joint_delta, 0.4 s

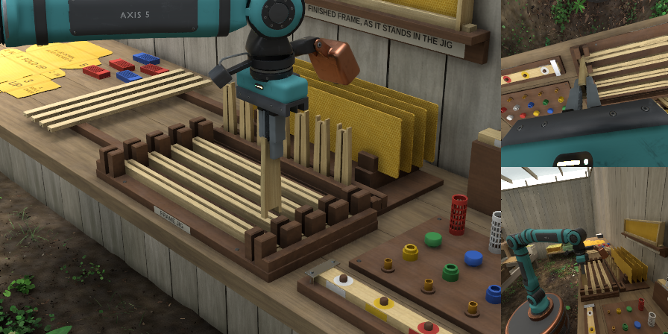R joints 44 1 92 0 87 -27, 498 -423 1025, 0 0 -100, 29 96 0, 9. Base. Camera -499 -1037 1550, 76 50 -43, 54 -84 -2

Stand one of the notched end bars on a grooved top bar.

R498501523498476507491 B500500500
